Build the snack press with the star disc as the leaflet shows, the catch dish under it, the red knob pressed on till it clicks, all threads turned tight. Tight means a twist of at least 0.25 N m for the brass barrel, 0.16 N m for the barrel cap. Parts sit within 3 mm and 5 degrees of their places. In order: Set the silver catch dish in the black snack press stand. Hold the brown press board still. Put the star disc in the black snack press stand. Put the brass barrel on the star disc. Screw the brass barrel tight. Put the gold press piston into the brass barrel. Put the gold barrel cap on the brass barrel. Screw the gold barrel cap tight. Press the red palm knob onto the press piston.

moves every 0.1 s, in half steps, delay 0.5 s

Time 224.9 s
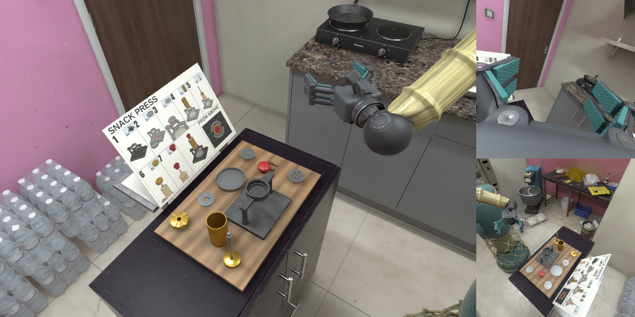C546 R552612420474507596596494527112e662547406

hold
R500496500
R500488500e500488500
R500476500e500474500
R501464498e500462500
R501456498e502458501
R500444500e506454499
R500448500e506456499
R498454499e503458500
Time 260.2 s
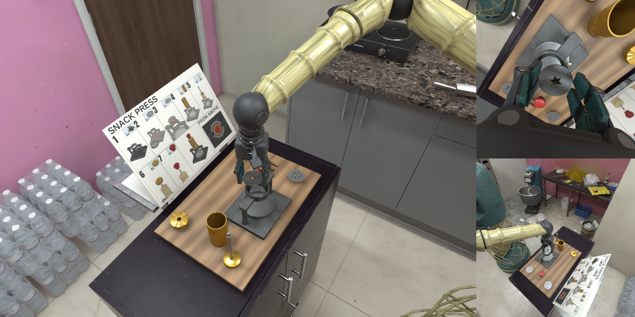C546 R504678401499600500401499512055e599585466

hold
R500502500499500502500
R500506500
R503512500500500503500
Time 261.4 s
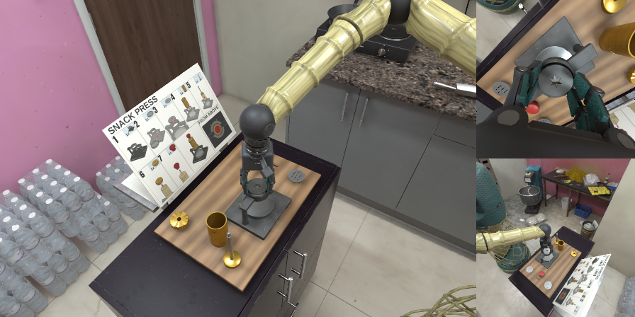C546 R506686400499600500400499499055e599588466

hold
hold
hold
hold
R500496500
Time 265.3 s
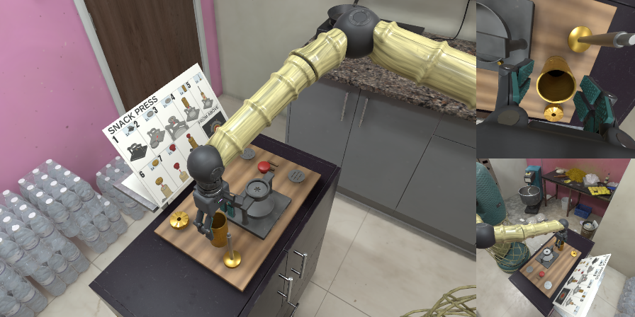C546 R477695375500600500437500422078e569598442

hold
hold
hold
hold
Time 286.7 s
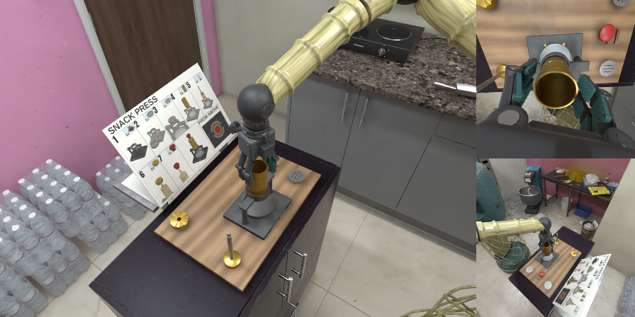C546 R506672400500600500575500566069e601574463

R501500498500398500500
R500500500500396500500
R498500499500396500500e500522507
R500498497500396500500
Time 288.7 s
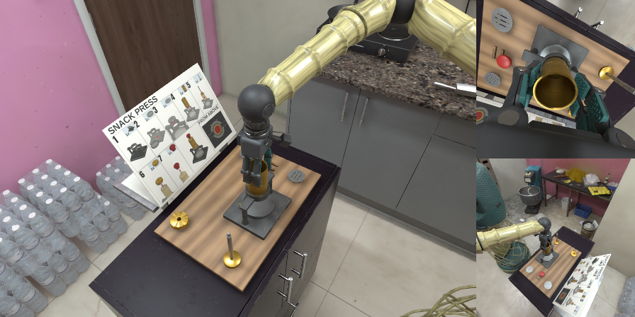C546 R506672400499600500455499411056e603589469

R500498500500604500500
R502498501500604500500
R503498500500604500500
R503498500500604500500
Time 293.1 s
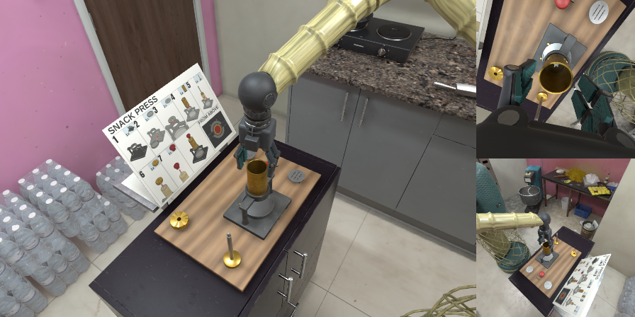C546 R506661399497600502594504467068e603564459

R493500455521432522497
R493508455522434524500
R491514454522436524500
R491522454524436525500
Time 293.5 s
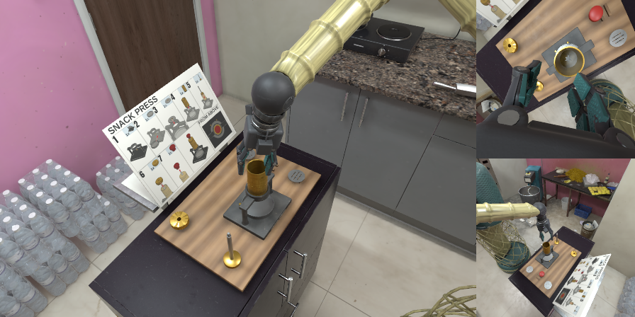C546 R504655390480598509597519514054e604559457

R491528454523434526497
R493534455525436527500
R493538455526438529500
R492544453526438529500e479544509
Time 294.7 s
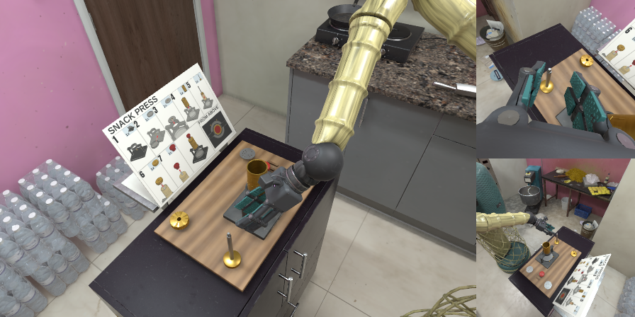C546 R499671362427568488488505599045e595569457

hold
hold
hold
R499500502
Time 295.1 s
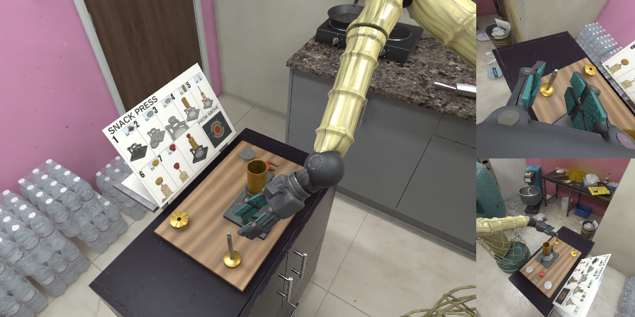C546 R498673360424563484479500598045e594574458

hold
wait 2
R497502498
R492508497
R479518495
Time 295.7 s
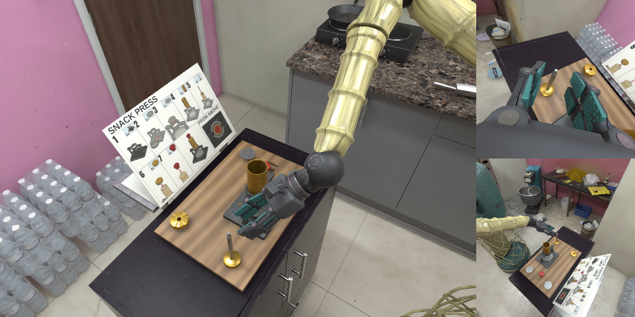C546 R498673360424563484479500598045e594574458

R467528491
R459534488
R458534487
R463528490
R473522493
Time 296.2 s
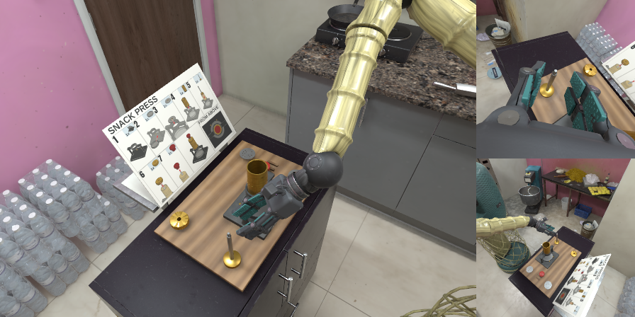C546 R497674360424563484479500598045e593575458

R485514497
R492508497
R497502498
hold
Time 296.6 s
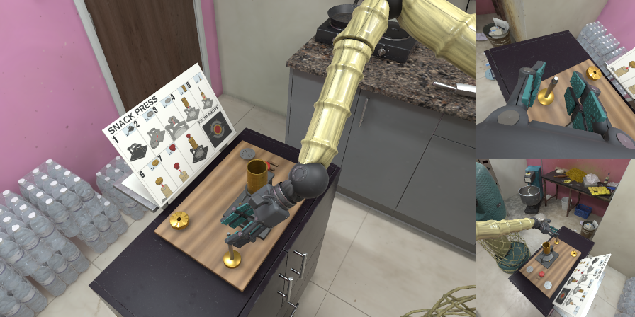C546 R489681358425564484479500598045e586580454

R500498500500500500460
R500500500500500500460
R501500498500500500460
R501500498
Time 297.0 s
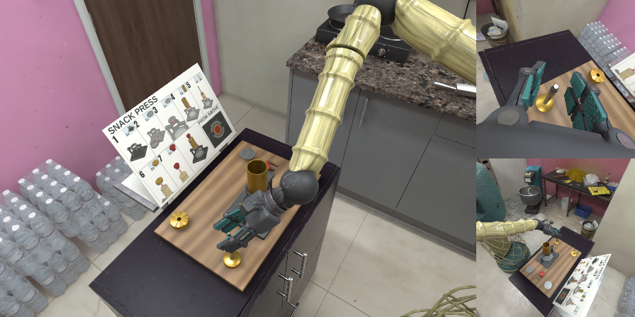C546 R485684357424563484479500598045e583583452

hold
hold
R500496500
R500490500
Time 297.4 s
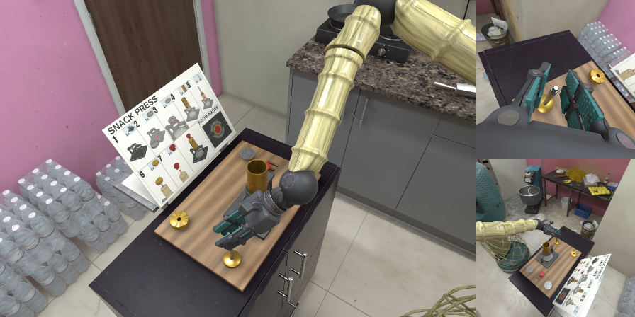C546 R485684357424563484479500598017e583583452

R501474498
R503458500
R507436507
R509420519
R513406529e556420508
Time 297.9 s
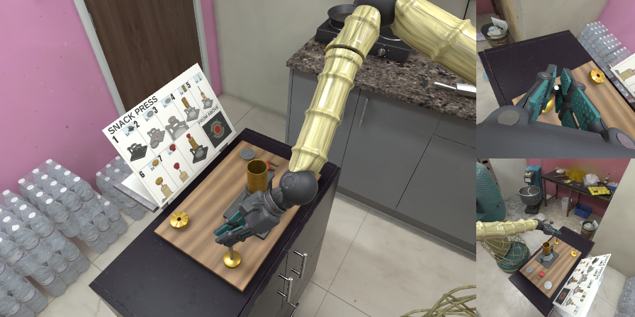C546 R485684357424563484479500598010e583583452

R519398538
R520392544
R519392546
R521392547
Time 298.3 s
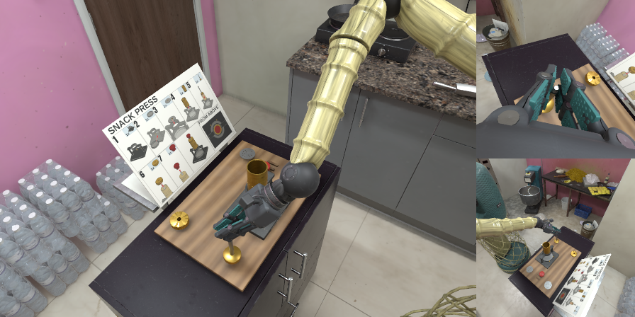C546 R485676358425564484479500598010e586576452

R523396551
R527402561
R533414571
R536440580e597452506
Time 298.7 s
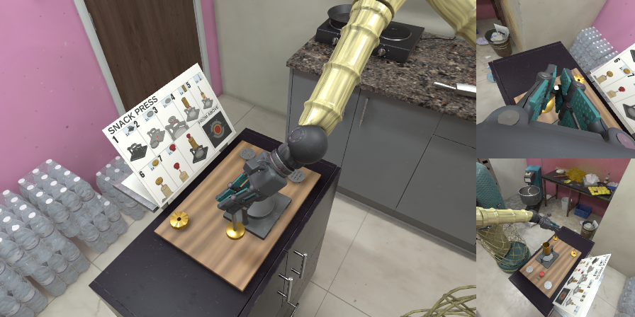C546 R489656366425564483479500598010e600559455

R537468586
R533494578
R529510563
R518518540
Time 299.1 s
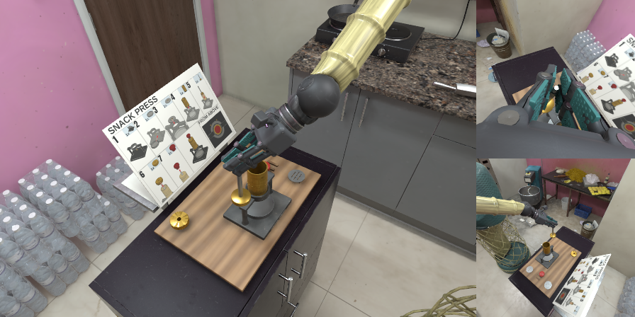C546 R494634377425564483479500598010e620542455

R509520519
R502516504
R500508500
R501502498
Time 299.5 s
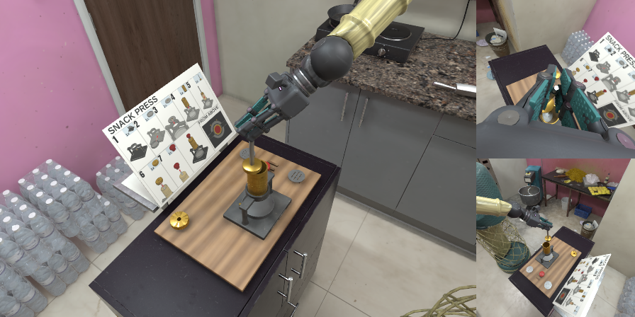C546 R502626394424563483479500598010e639536458

hold
hold
hold
hold
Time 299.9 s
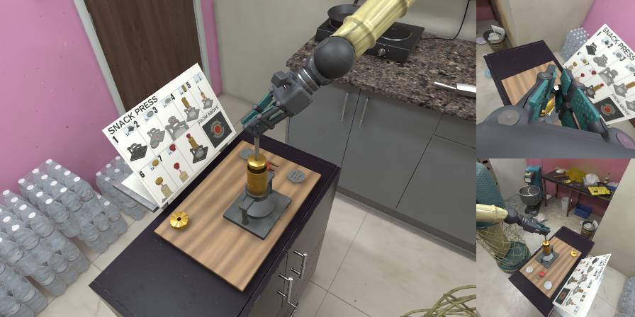C546 R505630400424563484479500598010e642540462

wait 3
R500502497
R500508497501500498500
R500514500
R500518500
R501524498
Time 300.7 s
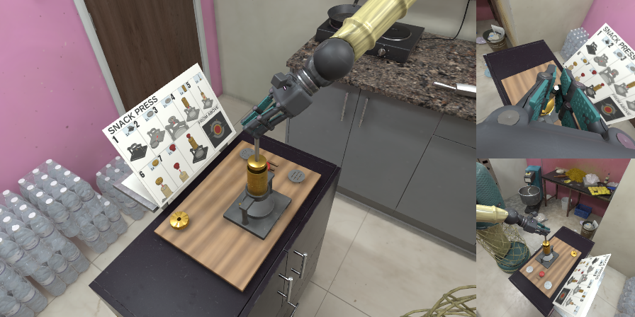C546 R505631400424563484479500598010e642541462

R501532498
R501546498
R501562498
R501570498
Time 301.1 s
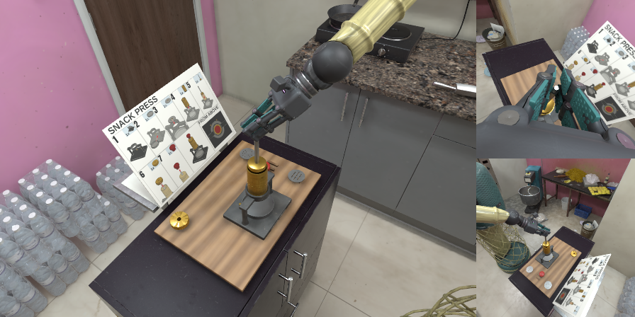C546 R504633400425564484479500598010e641542462

R503570500
R503556500
R504540498
R502524497
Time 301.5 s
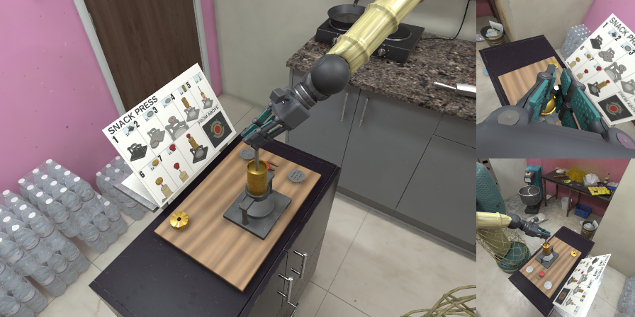C546 R504642400425564484479499598010e638549467

R502514497
R501504498
R501500498
hold
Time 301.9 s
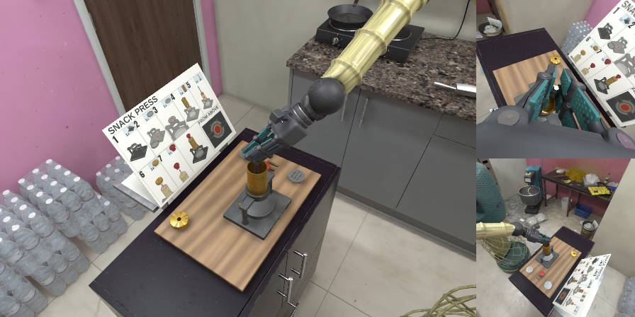C546 R504656400425564484479500598010e633563473

hold
R500500497501500498529
hold
hold
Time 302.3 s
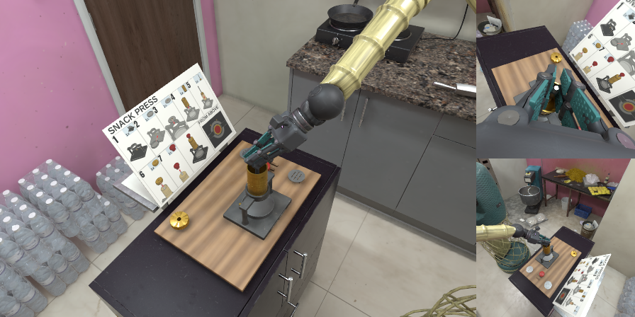C546 R504659400425564484479500598010e632566474

hold
hold
hold
R501500498
hold
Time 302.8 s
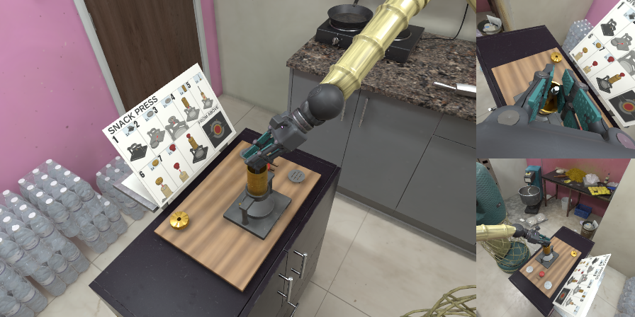C546 R504659400425564484479499598027e632566474

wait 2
R503496500
R507492500
R520482502
R529472504503496500505
R524466498518484498500
R508466486535470496508
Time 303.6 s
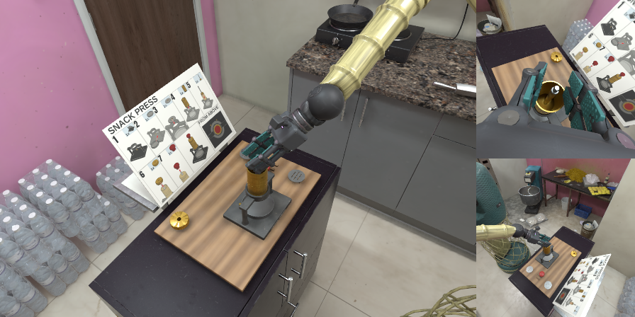C546 R505659400425564484479499598040e632566474

R480478473549458493500e448376408
R460492466555452492505e423394398
R454500465551450490500e415408392
R455500470547450492506e420416388
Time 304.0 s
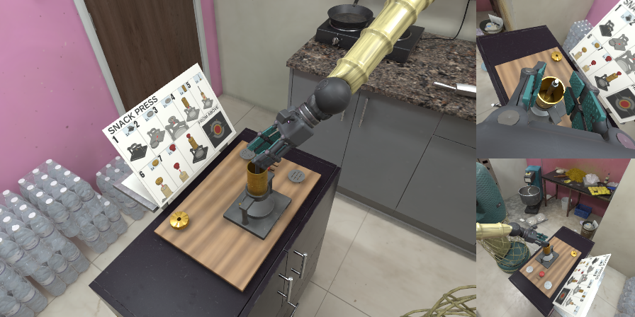C546 R509655401426565484476498597045e637563474

R461500475542454493500e433434398
R468500477535460493500e444452413
R469500478532462493505e453472435
R465504477532458493500e463516490
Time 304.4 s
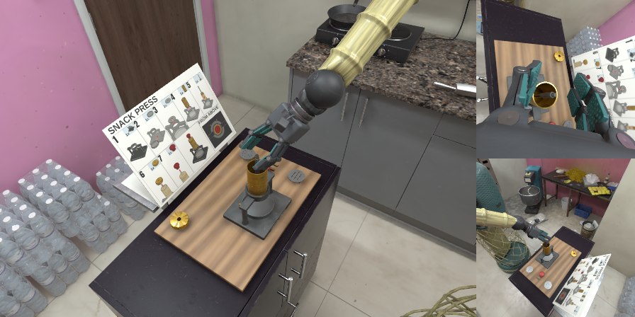C546 R504651395434573486447467578056e628541458

R464508479532454493500e467562543
R462512485532452493505e465570549
R458516487534446490500e454560526
R454520482537438490500e444556509
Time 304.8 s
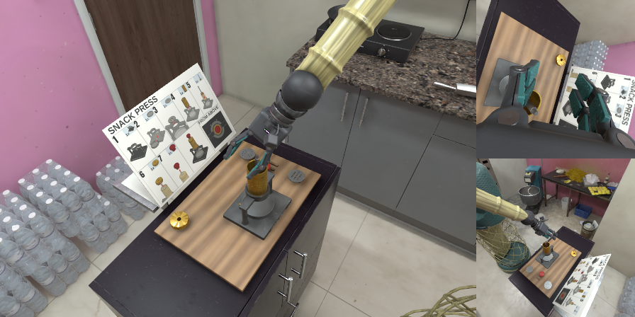C546 R496651390442581488424453545066e613527437

R451526479537434490503
R449534488533434489505
R448544497531434488500
R447552501528432488500
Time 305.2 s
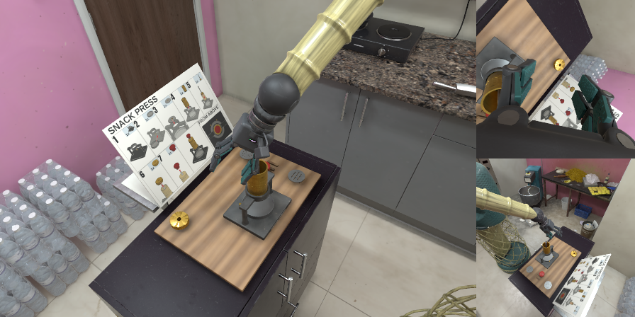C546 R488653386451587490413451505073e605535440

R447558501525432489500
R447564506524432488500
R447568511522430486500e437574474
R446572513519430487500
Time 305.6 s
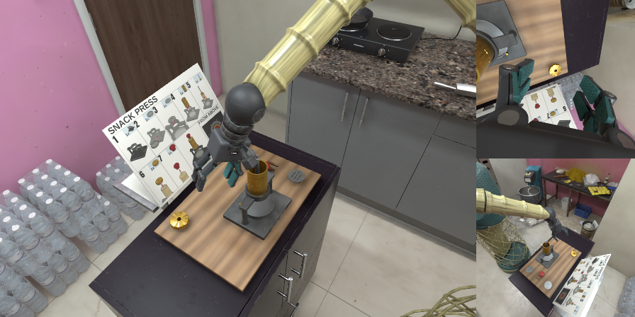C546 R477660383464593492420465452078e592548441

R446570513517430487500
R447572511515430486500
R447570511512430487500
R453562508509436487500
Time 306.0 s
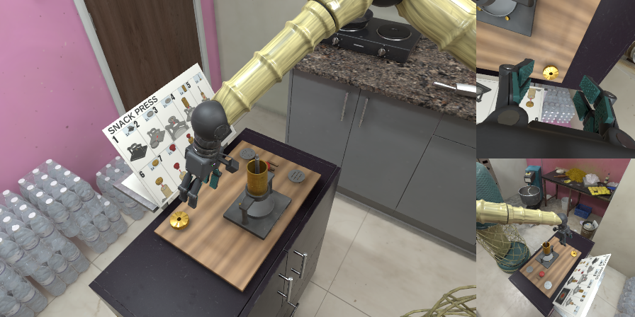C546 R466673385477597495452484413078e578564438

R468542507506458492500e471572479
R484522498504478498500e492584511
R494510501503488500500e505602531
R498504506e509576526
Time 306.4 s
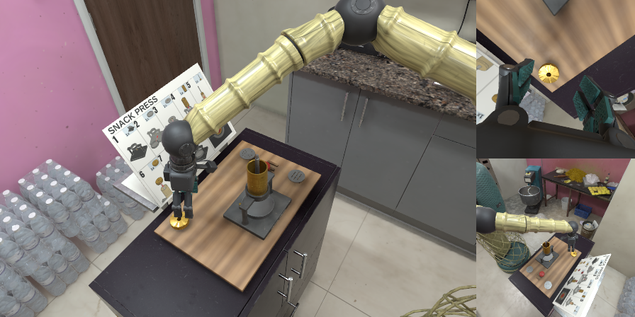C546 R454688387491600498502498400078e565583432

hold
R498498499
hold
hold
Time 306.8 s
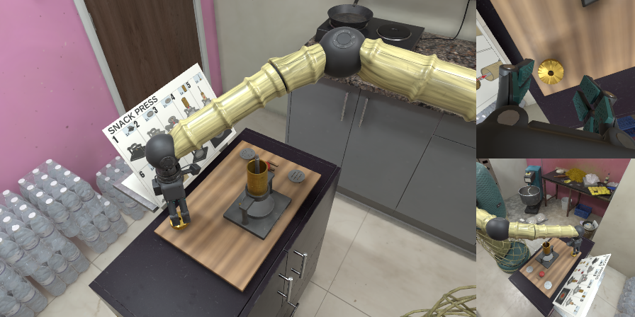C546 R448696388498600499530500405078e558601428

hold
hold
R498500499500508500500
R498504499500516500500
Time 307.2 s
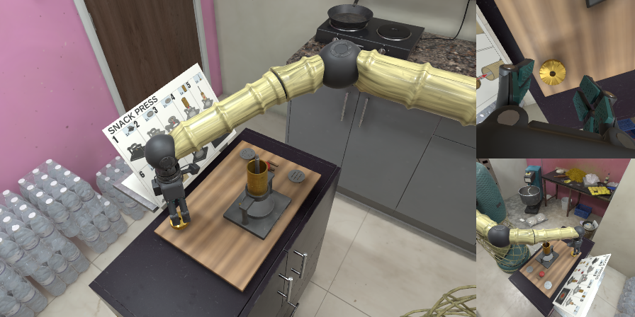C546 R448697389497600500531500405078e559611431

R496514499501536498500
R493522503500556497500
R492526501500564497500
R492524501500562497500
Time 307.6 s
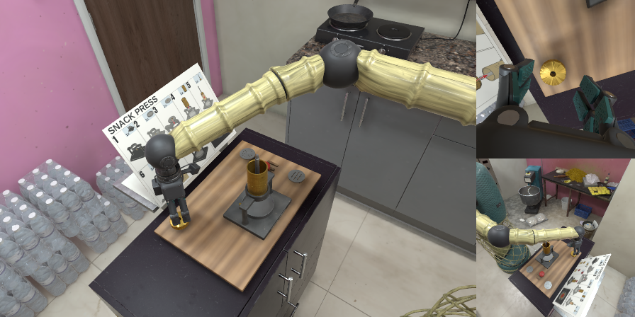C546 R448697389497600500530500405078e559610431

R494516498500544500500
R497506500500524500500
R500502500500510500500
hold
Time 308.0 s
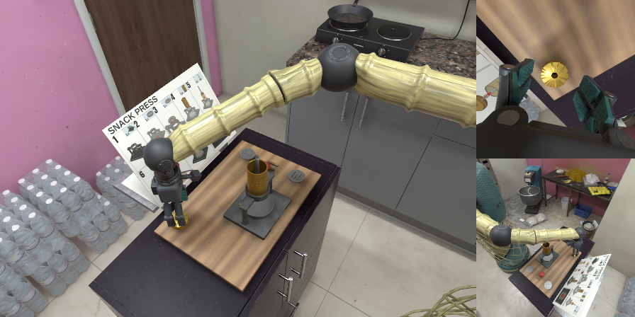C546 R446700390499600500499500400078e557612429

hold
hold
R501504498
R500512497
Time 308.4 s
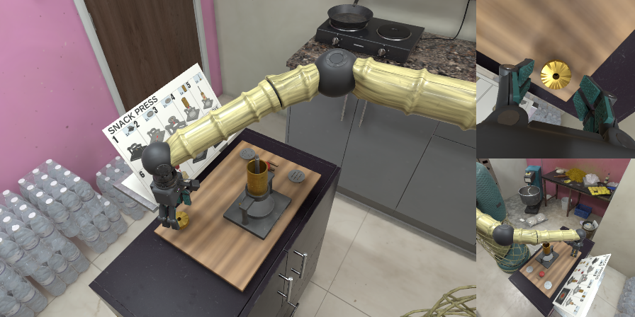C546 R445703390500600500471500404078e556614426

R500526497
R501534496
R502530497
R500516500
hold
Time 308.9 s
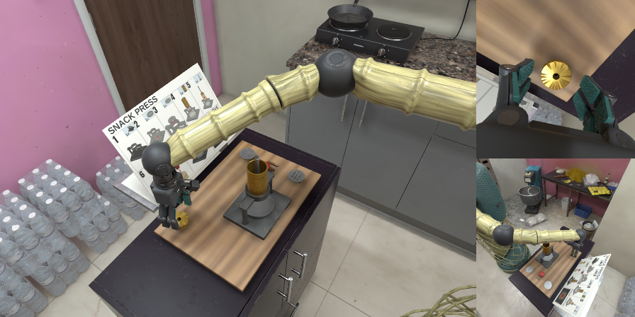C546 R445704390500600500471500404078e556614426

hold
R501500498500500500465
hold
hold
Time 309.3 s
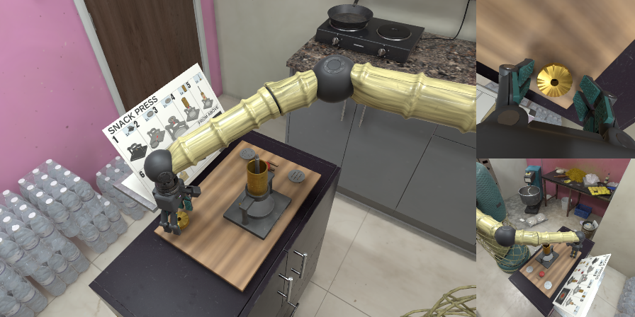C546 R445710389500600500471500404078e555617425

hold
hold
hold
R500496497
